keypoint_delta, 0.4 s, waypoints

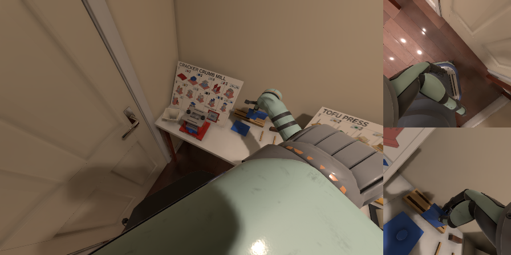R 366 567 482, 1 100 0, 50 -1 87, 7, tips 13 28 104, 17 48 105, 3 49 105. L -262 945 -19, 34 51 79, 25 -86 44, 81, tips 13 10 103, 18 -89 104, 3 -90 105. Base. Head -29 57. Camera 1563, 0 84 54, 100 0 0

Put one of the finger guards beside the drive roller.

R349442476504499505497499492t501513496i500491496m500497499 L500500500t500500500 B500500500
